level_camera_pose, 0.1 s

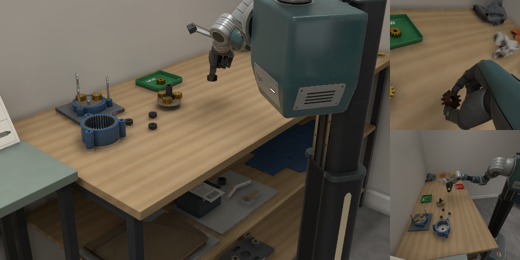R 63 622 1633, -17 98 2, 18 1 98, 14, tips 15 27 124, 15 68 125, 7 45 63, -10 43 56, -22 42 51. Base. Camera 731, 0 45 89, 100 -1 0
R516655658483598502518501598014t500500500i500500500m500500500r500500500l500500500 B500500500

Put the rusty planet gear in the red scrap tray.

R529658661483598503522501597000t501512497i502487497
